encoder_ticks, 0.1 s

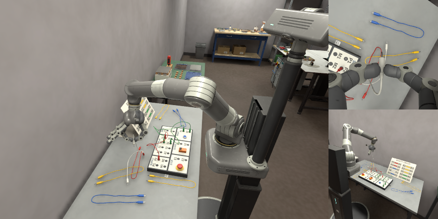R joints -56 45 -78 108 -89 -96 145, 563 82 1146, 0 30 -95, 93 36 11, 4, tips 0 -17 159, 30 126 156, 0 10 161, -30 126 156. Torso joints 874. Base. Camera 303 886 1844, 10 -85 -51, -99 -13 2
1413,2564,1164,3272,1037,950,3698,4,0,-17,159,30,126,156,0,10,161,-30,126,156,874,0,0,2048

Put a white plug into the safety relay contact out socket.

1363,2553,1086,3226,964,928,3700,0,0,-4,151,30,126,156,0,-10,148,-30,126,156,874,0,0,2048
